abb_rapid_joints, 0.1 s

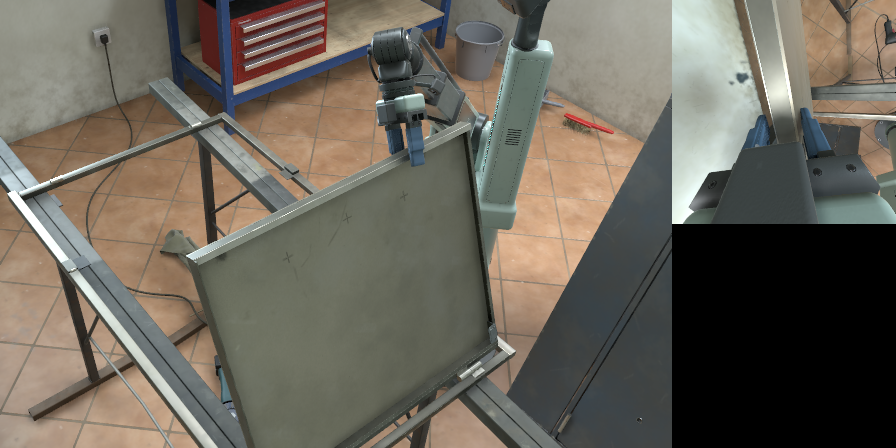R joints -69 131 215 215 25 -103 40, 248 773 1430, -25 53 -81, 58 -59 -56, 45. Camera 320 1964 2320, 4 -74 -67, -99 -9 5
MoveAbsJ [-69.1,130.8,214.6,214.6,25.4,-102.8,39.8], vmax, fine, tool0;
g_MoveTo 45.1;

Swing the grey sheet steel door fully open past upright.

MoveAbsJ [-73.3,130.9,232.5,232.5,23.5,-103.3,42.4], vmax, fine, tool0;
g_MoveTo 43.1;
